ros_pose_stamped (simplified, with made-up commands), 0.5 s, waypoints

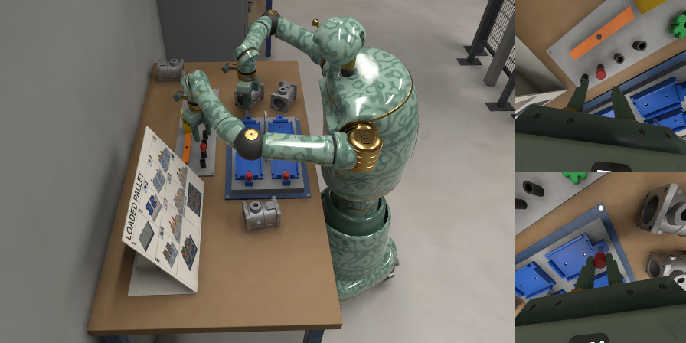R 433 -179 108, 0 0 -100, -24 -97 0, 20. L 588 -5 110, -2 0 -100, -70 -71 1, 42. Base. Camera 420 1139 1104, -1 -70 -72, -100 2 0
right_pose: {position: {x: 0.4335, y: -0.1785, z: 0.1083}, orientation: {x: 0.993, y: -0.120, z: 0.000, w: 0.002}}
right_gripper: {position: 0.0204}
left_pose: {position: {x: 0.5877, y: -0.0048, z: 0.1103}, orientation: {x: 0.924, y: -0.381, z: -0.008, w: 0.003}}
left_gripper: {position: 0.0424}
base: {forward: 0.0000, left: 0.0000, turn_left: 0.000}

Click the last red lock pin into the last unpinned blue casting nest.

right_pose: {position: {x: 0.4333, y: -0.1780, z: 0.1063}, orientation: {x: 0.993, y: -0.120, z: 0.000, w: 0.001}}
right_gripper: {position: 0.0000}
left_pose: {position: {x: 0.5936, y: -0.0096, z: 0.1087}, orientation: {x: 0.926, y: -0.377, z: 0.000, w: 0.000}}
base: {forward: -0.0001, left: 0.0000, turn_left: 0.000}
